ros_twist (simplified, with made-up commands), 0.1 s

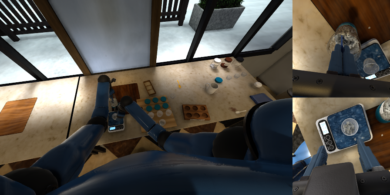R 460 139 159, 7 41 -91, 98 -17 0, 66. L 646 198 158, 8 8 -99, -73 -67 -11, 6. Base. Head -10 57. Camera 99 -12 922, 53 -10 -84, -18 -98 0

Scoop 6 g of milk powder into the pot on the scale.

right_twist: {linear: {x: 0.000, y: 0.000, z: 0.000}, angular: {x: 0.00, y: 0.00, z: 0.00}}
right_gripper: {position: 0.066}
left_twist: {linear: {x: -0.027, y: 0.045, z: 0.110}, angular: {x: -0.09, y: -0.10, z: 0.00}}
left_gripper: {position: 0.000}
cmd_vel: {linear: {x: 0.000, y: 0.000}, angular: {z: 0.00}}
head: {pan: 0.00, tilt: 0.00}
